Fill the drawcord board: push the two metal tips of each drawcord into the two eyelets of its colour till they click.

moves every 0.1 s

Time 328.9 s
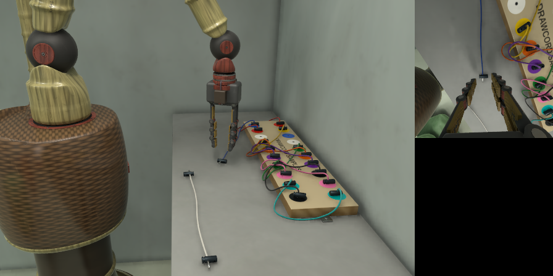C523 R511604492500600498595500469039e450450493

R501527508491498503500
R500521504
R497514499
R498509498
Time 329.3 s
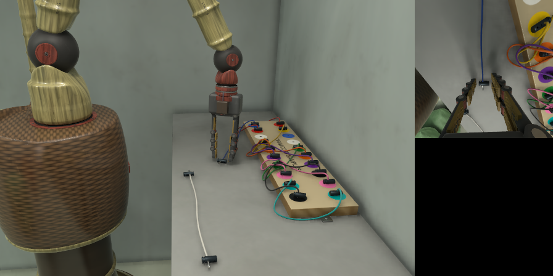C523 R511614494497599490596500471039e458456497

R499504499
hold
hold
R499498500500500500487
hold
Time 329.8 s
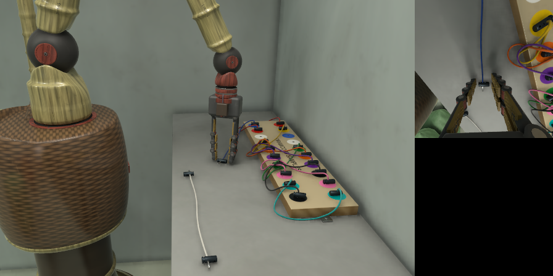C523 R511615494497599490596500471039e459457497

hold
R499499500
hold
hold
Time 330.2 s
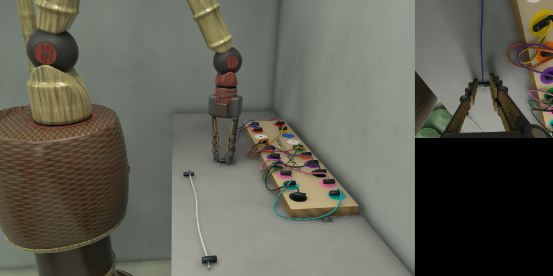C523 R511615494497599490596500471028e459457497

hold
hold
R499498500501500500500
R499498499506500498500
R498498498512500496500
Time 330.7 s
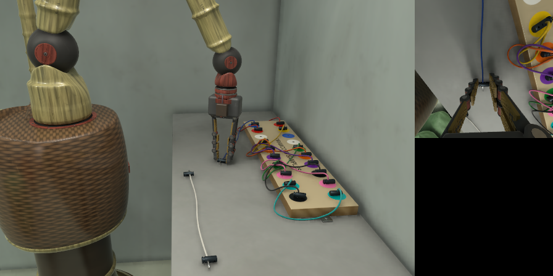C523 R511615494498600495596500471028e458457496

R498497496516500495500
R498497495517500495500
R499497496516500495500
R498497497515500496500
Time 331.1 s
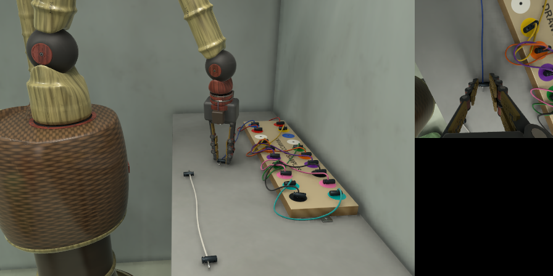C523 R511615493505598517596500471028e455456487

R499492498511500497500
R500487499507500497500
R499478500
R498474500502500500500
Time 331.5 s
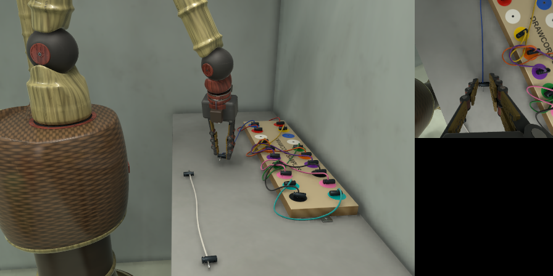C523 R511609492508596526596499471028e451455483

R498480500
hold
R499499501
hold
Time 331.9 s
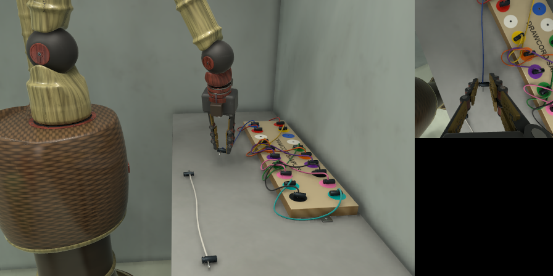C523 R511606492508596526596500471028e448452483

hold
R500486502
R501471505
R503451509500498499500
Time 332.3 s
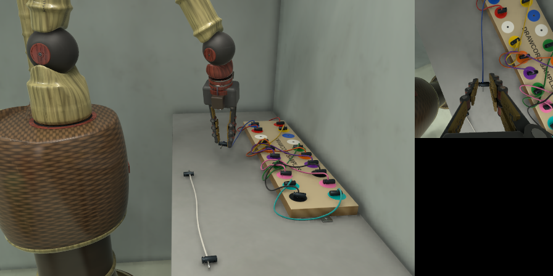C523 R511599493508596526596500471028e445449484

R502440516500496500500
R505435528500495500500
R504442542500494500500
R503457556500493500500
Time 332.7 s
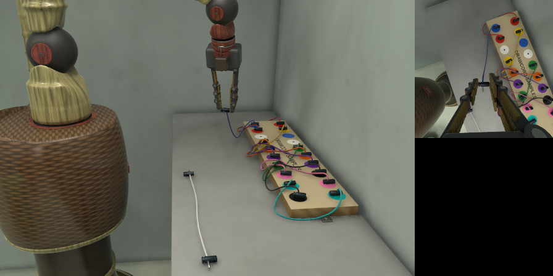C523 R513575506507596526597499478028e432439490

R502471566501493501500
R501482572502493500500
R501488573503493499500
R500493573505492498500
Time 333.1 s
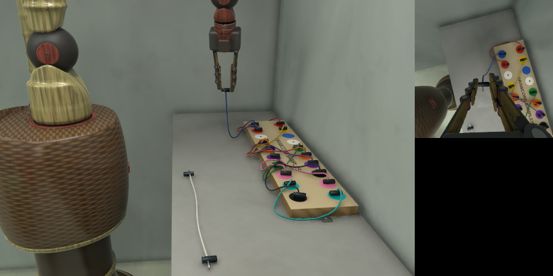C523 R514569534505596528599499487028e430438498

R499496573507492499500
R500499573509492499500
R500501572510492498500
R501503572510493498500
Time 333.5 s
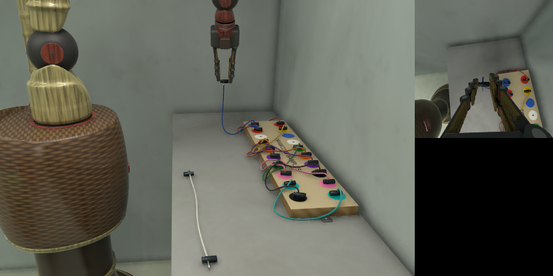C523 R515569563503593538600497498028e434440507

R501503571510493499500
R503505568510494499500
R505509561510495499500
R508513542508496499500
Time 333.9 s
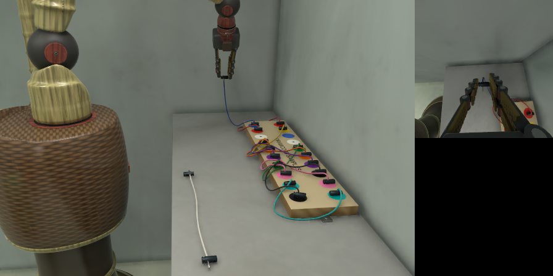C523 R517572590500588548600496506028e442446517

R510516519507497500500
R514520486507499500500
R519524461509500500500
R530528448510500500500
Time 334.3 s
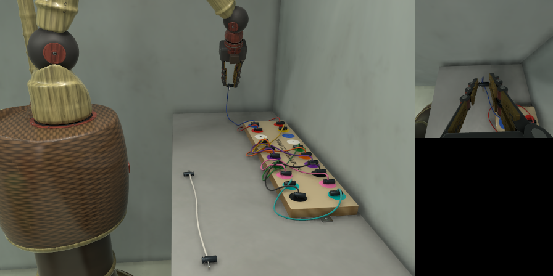C523 R524580583499583556600495508028e450452516

R540531449510500501500
R551532459509500501500
R555530467509500500500
R549525461508500500500
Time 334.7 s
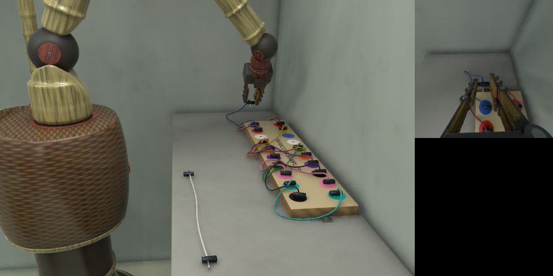C523 R544593567498575567600496508028e468467508

R537519447508500500500
R523513434507500500500
R515509431507500500500
R518508442506500500500
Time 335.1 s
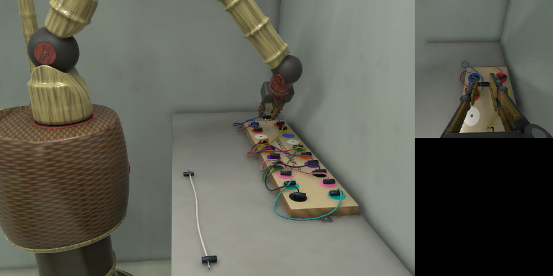C523 R553599541497567574600495508028e479478493

R526509458504500500500
R533509479503500500500
R534507493
R527504501
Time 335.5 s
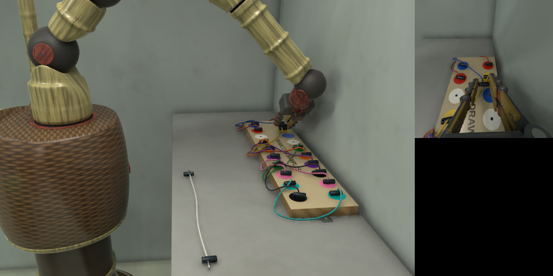C523 R566603532496564577600496508028e487489485

R517501503
R507499502
R501498501
hold
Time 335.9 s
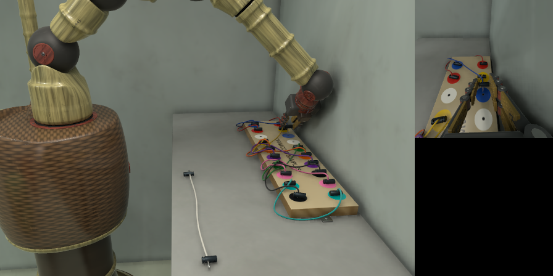C523 R570603533497564576600495508028e490493485

hold
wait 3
R498497501
hold
R498498501
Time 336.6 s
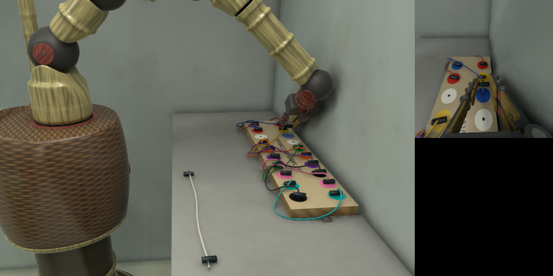C523 R569603533497564576600495508028e489492486

hold
hold
R499498501
hold
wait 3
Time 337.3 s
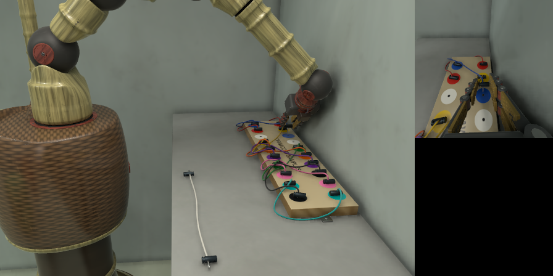C523 R569603533497564576600495508028e490492486

R498498497
R498499494
R499500494
R499502497
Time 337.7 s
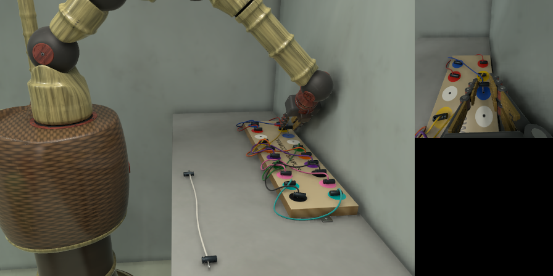C523 R569604531497564576600495508028e490493485

R499503500
R499504501
R499504501
R499503501
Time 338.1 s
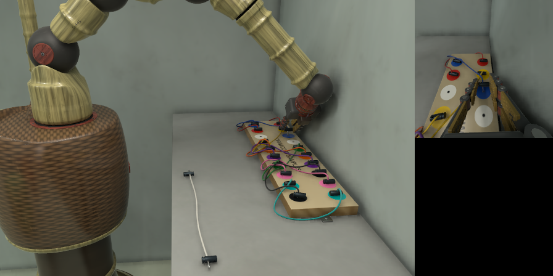C523 R570606531497564576600495508028e490494485

hold
R498499500
hold
hold
R499499499498500500500
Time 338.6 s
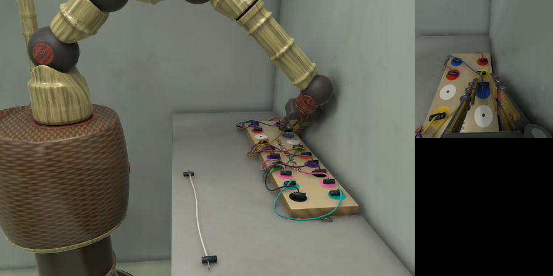C523 R570606531497564576600495508028e490494485

R499499498495500499500
R499499497490501499500
R499500496486501499500
R499501497483501499497
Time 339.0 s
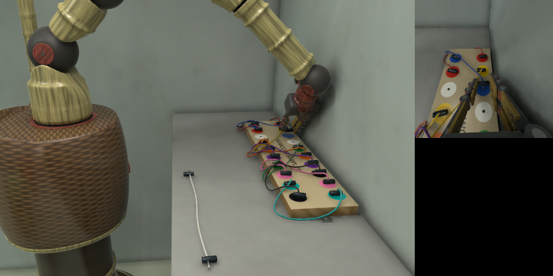C523 R570606530498574567600495508029e489490487

R499501498481500498500
R499501500478501498500
R499500501476501498500
R498500503475501498500
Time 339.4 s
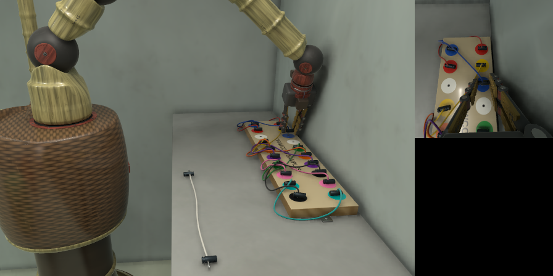C523 R570607530500591542600496508029e485483495

R498501503475501497500
R498502502476501497500
R498503501478501498490
R499504500482501498490
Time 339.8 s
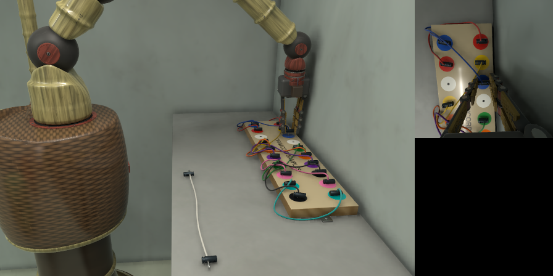C523 R570607531504599510600496507028e482478507

R499505499487500499490
R498506498492500499500
R498507497
R497508497
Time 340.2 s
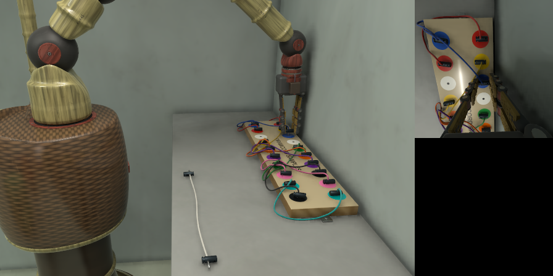C523 R570607532505600500600495508027e482479512

R497509498
hold
hold
R497507498500500501509
R497505498
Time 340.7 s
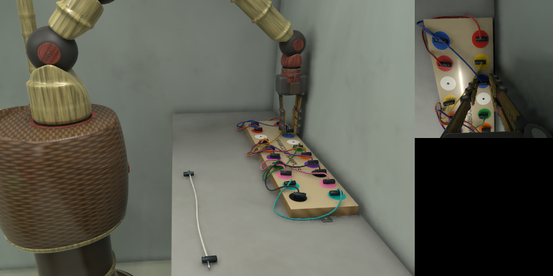C523 R570607532505600500600495508027e482479512

R497505497
hold
R497503496500500501507
R497502496
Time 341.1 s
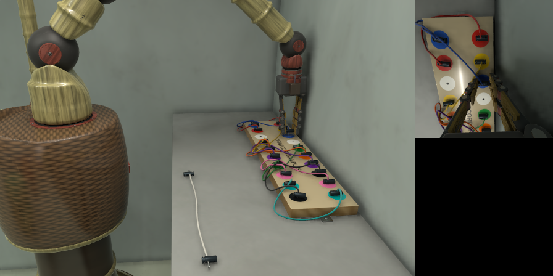C523 R570608531505600500600495508028e482479512

R497502495
R497502496500500500490
hold
R498502498
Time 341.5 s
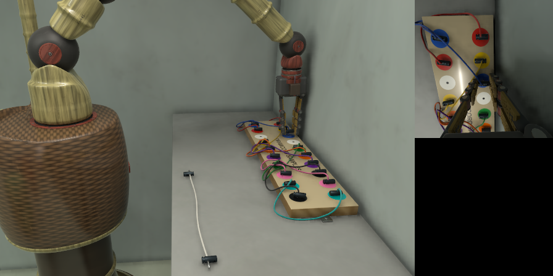C523 R570608531505600500600495508028e481478512

R498503499
R497505499
R497506499
R497506499501500501500
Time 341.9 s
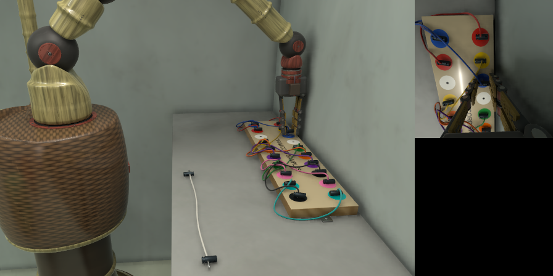C523 R570608531506600500600495508027e482479512

hold
hold
hold
R497502499500500501510
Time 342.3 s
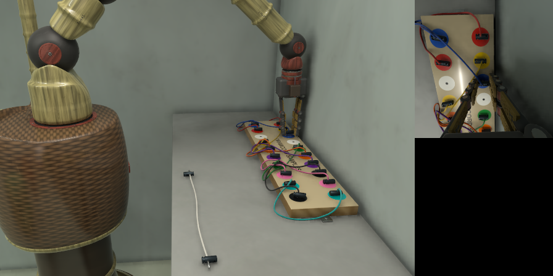C523 R570609531505600500600495508027e482479512

R497500500500500501508
R498499500
hold
R498497501
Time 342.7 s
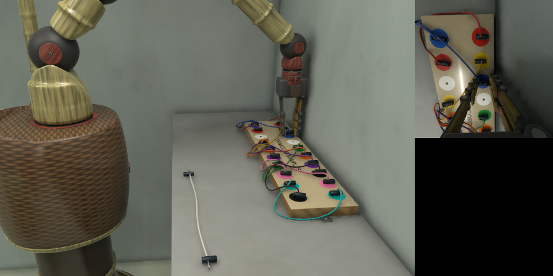C523 R570609531505600500600496508028e482479512

R498487503
R498479506
R498481505
hold
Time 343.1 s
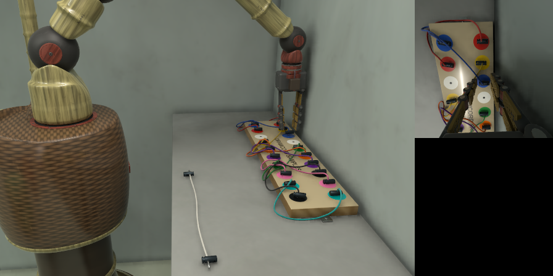C523 R569604533504600500600496508035e480476513

hold
R500499500500500500479
hold
hold
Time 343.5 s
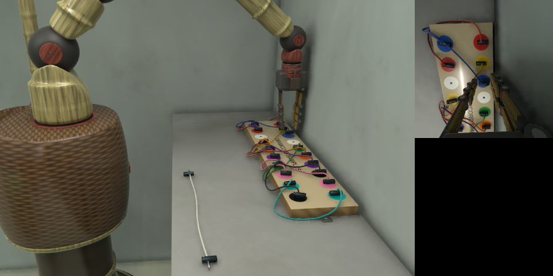C523 R569604533504600500600496508035e480477513

hold
R499499499
R499499499
hold
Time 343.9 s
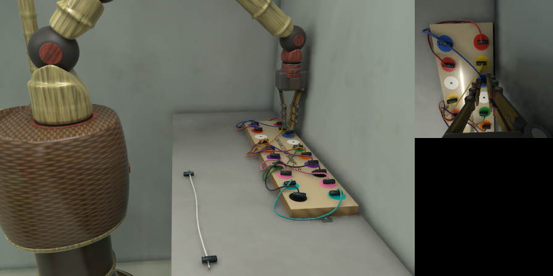C523 R569604533504600500600496508014e480477513

hold
R499499499
R498504499
R498509499
R496511499
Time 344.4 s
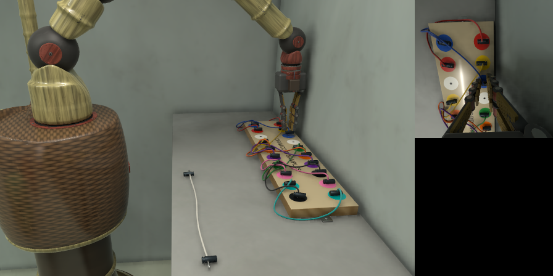C523 R569605533504600500600496508014e481477513

R496511499
R494514499
R494517499
R494517498
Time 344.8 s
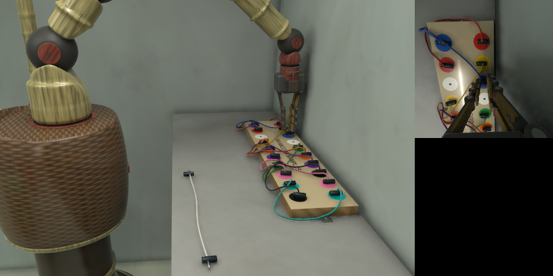C523 R569606533506600500600494508014e481478513

R494516498
hold
hold
R492520498
R491523498
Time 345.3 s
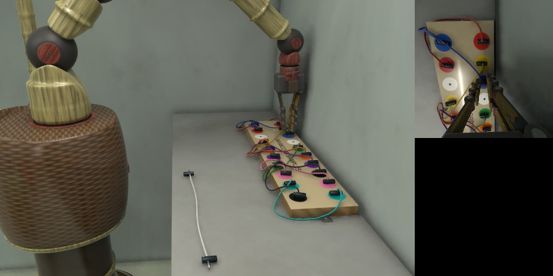C523 R569606533506600500600494508014e481478513

R491523497
R491520497501500502497
R491520497501500503508
hold
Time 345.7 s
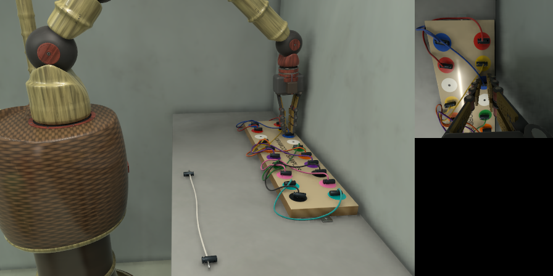C523 R569607533507600500599493508015e481478513

hold
hold
R492519497501501503490
hold
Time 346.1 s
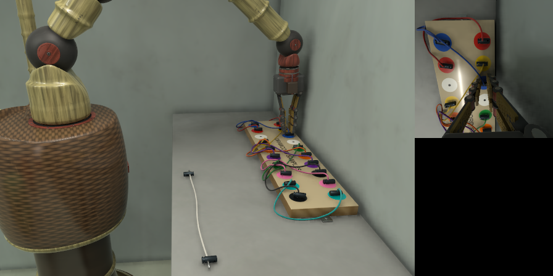C523 R568607533507600500599493508014e481478513

hold
R495509498
R499499499500500502526
R499489499
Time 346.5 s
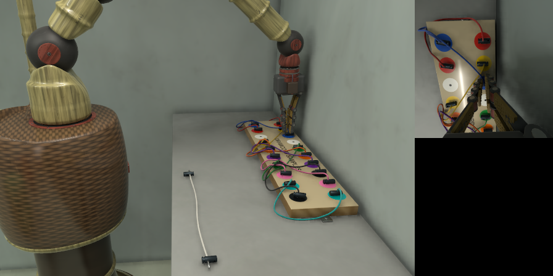C523 R568607533505600500600495507002e481478513

R496479498500499501500
R480466491501495500500
R462461483500487500500
R448467474499471500500
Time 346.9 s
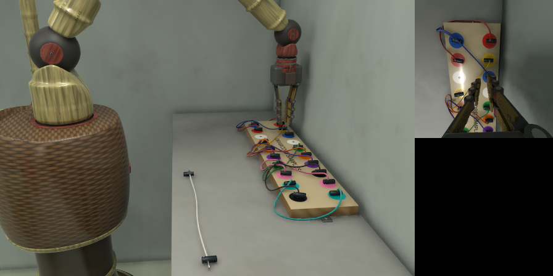C523 R562597530505600500599495515020e473468510

R444475469498456500500
R446486466497447501500
R450491466497445502500
R455495466497445503500
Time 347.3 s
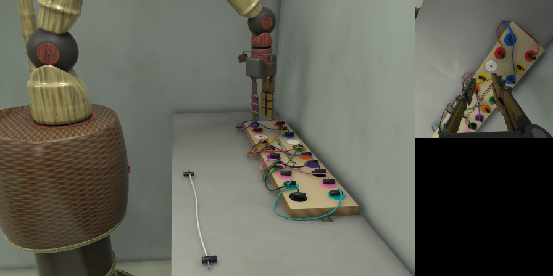C523 R540590518505600500568496573040e457454503

R458496466498445503500
R460497466498445503500
R461498466498445503500
R463498466498445502500
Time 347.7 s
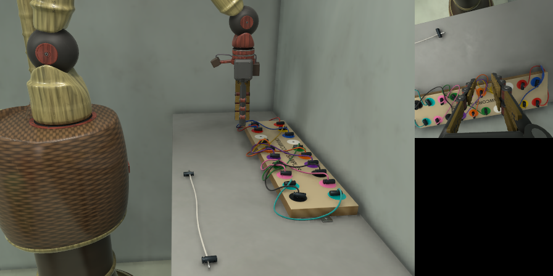C523 R524589504502600500499500600040e447448497

R464499465499445502500
R464500465499445501500
R464501465499445501500
R464502465499445500500
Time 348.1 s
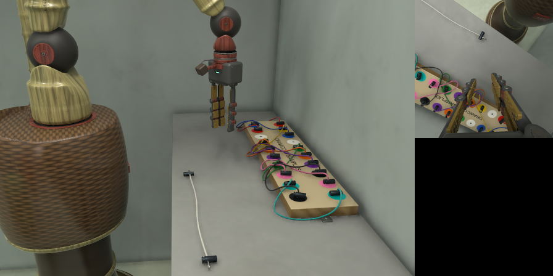C523 R510589491501600500430500572040e438444492

R463505465499446500500
R461511464499447500500
R460516465499449501500
R465523471499459501500
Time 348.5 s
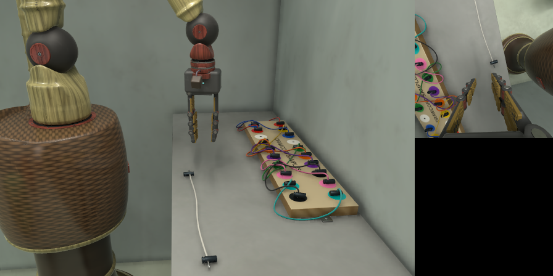C523 R494594477501600501400501506040e431442487

R472526478499471500500
R481522486499485500500
R488514492
R494505497
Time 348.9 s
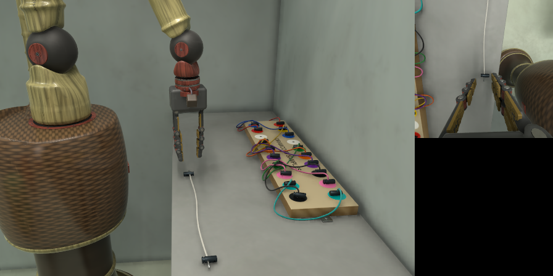C523 R486602470501600501402501480040e432444483

R497501499
hold
hold
hold
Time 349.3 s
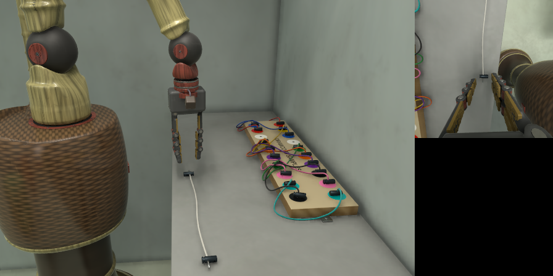C523 R486603470501600500402501480040e433445483

hold
R500499499
hold
hold
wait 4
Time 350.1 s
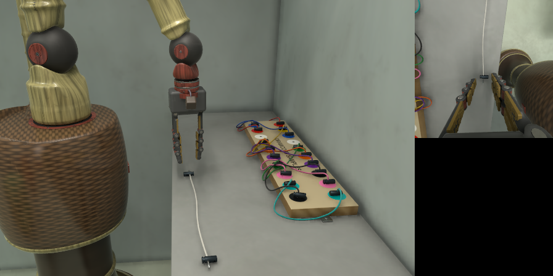C523 R486603470501600500402501480040e433445483

R499510498500503500500
R499521496500506500500
R499526496
R499521498
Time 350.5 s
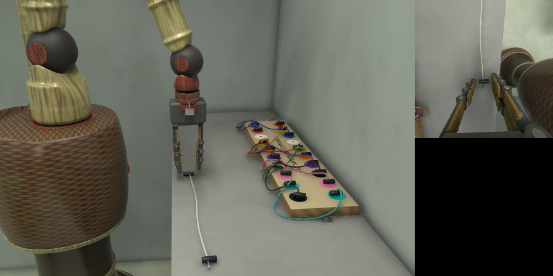C523 R486611468500600500401500485040e439449481

R499514500
R498509501
R499504501
hold
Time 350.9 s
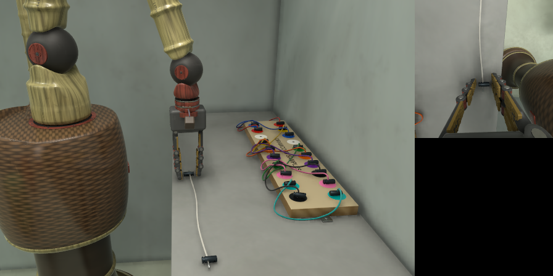C523 R486615469500600500401500485040e442452480

hold
R499498500500500500487
hold
Re498502501
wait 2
